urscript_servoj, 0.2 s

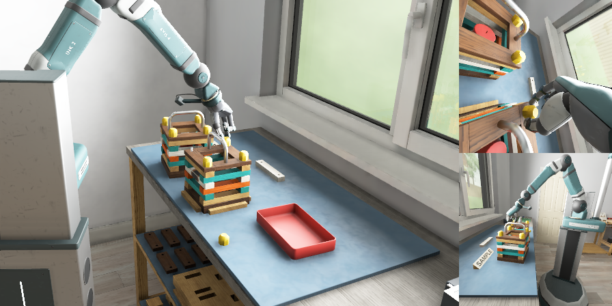R joints 61 27 111 7 -34, 327 -485 177, -27 -20 -94, 83 -55 -12, 15, tips 13 24 124, 23 66 125, 6 43 72. Torso joints 663. Base. Camera -1079 -396 714, 92 -7 -38, -6 -100 3
servoj([1.0565, 0.4733, 1.9415, 0.1234, -0.5952])
rq_move(215)
set_thumb([0.013, 0.024, 0.124])
set_index([0.023, 0.066, 0.125])
set_middle([0.006, 0.043, 0.072])
set_torso([0.663])
set_base([0.000, 0.000, 0.0000])

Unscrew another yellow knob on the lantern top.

servoj([1.0841, 0.4904, 1.8915, 0.2129, -0.2191])
rq_move(221)
set_thumb([0.014, 0.026, 0.123])
set_index([0.023, 0.065, 0.125])
set_middle([0.006, 0.043, 0.071])
set_base([0.000, 0.000, 0.0005])
